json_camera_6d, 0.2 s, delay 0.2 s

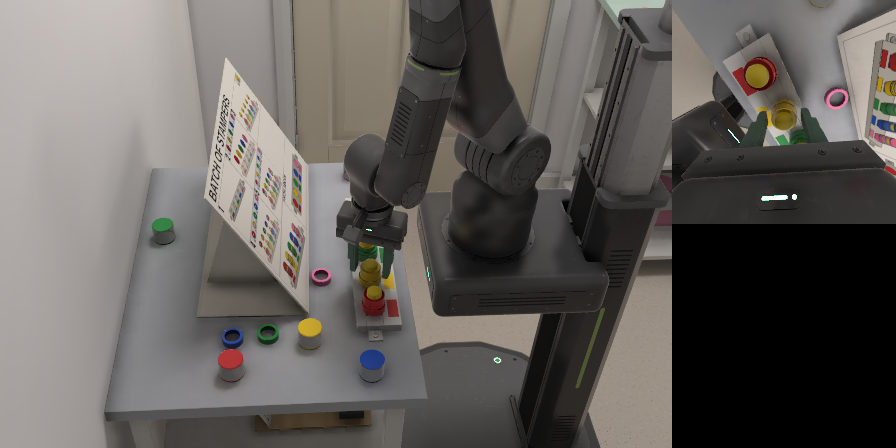R 60 74 1372, 0 75 66, -95 -20 24, 47. Base. Camera 1013, 0 -75 -66
{"arm": {"position": [0.060, 0.074, 1.372], "rotation": [-0.311, 0.624, -0.717, -0.950, -0.204, 0.235], "gripper": 0.047}, "base": [0.000, 0.000, 0.000]}

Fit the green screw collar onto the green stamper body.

{"arm": {"position": [0.059, 0.067, 1.363], "rotation": [-0.289, 0.627, -0.723, -0.957, -0.195, 0.214], "gripper": 0.047}, "base": [0.000, 0.000, 0.000]}
